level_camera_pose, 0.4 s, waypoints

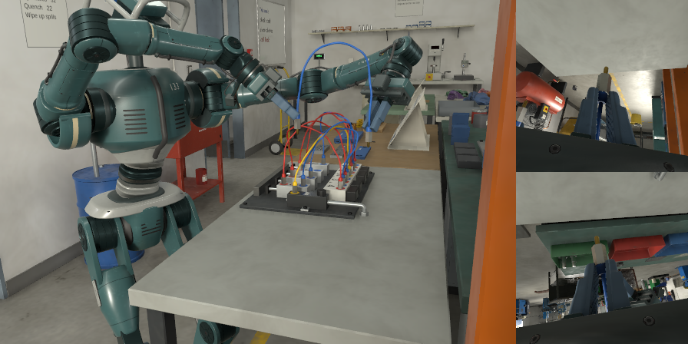R 79 138 1046, 72 69 -8, 10 1 99, 11. L 260 170 1026, -48 78 -40, 64 0 -77, 11. Base. Camera 469, -1 26 97, 100 3 0
R520534511572569492510501599011 L565542507452578460564500423011 B500500500

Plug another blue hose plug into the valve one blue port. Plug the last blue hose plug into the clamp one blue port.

R520534511572569492510501599000 L565542507452578460564500423000 B498504504
